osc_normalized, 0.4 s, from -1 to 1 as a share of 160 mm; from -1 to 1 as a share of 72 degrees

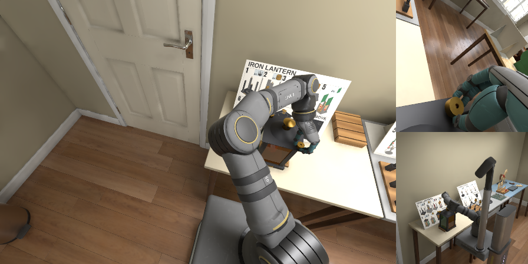R 410 -80 194, 0 -1 -100, -80 -61 1, 15, tips 3 25 103, 20 54 104, 5 52 103. Base. Head 16 56. Camera 7 180 747, 54 15 -83, 28 -96 0

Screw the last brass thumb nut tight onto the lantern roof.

[0.007, 0.000, -0.001, 0.004, 0.003, -0.007, 0.30, 0.004, -0.041, 0.000, 0.000, 0.034, 0.001, 0.000, 0.047, 0.002, 0.000, 0.000, 0.000, 0.000, 0.000]
